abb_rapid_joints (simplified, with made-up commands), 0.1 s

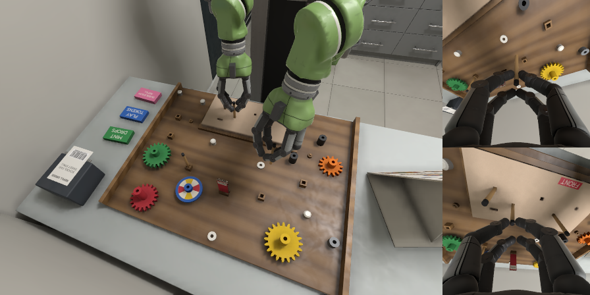R joints -27 -48 80 84 40 -123 -36, 402 -46 111, 27 9 -96, -26 97 1, 8, tips 18 -18 147, 18 6 147, -18 8 148, -18 -9 147. L joints -9 -2 55 75 135 138 21, 568 94 171, 31 -16 -94, 48 88 0, 4, tips 18 10 147, 18 -10 147, -18 -7 146, -18 7 146. Torso joints 706. Base. Camera 838 122 596, -48 -26 -84, -35 93 -9
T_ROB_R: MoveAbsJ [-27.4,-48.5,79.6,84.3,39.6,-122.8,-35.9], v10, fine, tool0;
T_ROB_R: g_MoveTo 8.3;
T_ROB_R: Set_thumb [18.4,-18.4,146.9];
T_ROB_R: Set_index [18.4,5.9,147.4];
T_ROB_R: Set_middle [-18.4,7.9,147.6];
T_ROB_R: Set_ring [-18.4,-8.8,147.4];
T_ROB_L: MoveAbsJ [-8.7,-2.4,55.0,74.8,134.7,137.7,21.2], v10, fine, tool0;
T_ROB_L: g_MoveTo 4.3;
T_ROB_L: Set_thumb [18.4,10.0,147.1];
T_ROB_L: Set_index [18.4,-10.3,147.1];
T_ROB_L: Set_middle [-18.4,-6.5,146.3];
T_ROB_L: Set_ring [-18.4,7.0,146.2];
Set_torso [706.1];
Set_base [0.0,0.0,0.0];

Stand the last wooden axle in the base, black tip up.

T_ROB_R: MoveAbsJ [-26.4,-47.0,83.2,83.5,44.3,-130.0,-32.6], v300, fine, tool0;
T_ROB_R: g_MoveTo 20.4;
T_ROB_R: Set_thumb [18.4,-21.4,145.9];
T_ROB_R: Set_index [18.4,16.9,146.4];
T_ROB_R: Set_middle [-18.4,16.9,146.6];
T_ROB_R: Set_ring [-18.4,-16.8,146.4];
T_ROB_L: MoveAbsJ [-9.1,-16.9,59.2,87.2,131.9,144.6,10.9], v600, fine, tool0;
T_ROB_L: g_MoveTo 0.0;
T_ROB_L: Set_thumb [18.4,6.5,145.7];
T_ROB_L: Set_index [18.4,-5.1,145.0];
T_ROB_L: Set_middle [-18.4,-3.7,145.2];
T_ROB_L: Set_ring [-18.4,4.7,145.2];
Set_torso [709.6];
Set_base [-0.1,0.1,0.0];
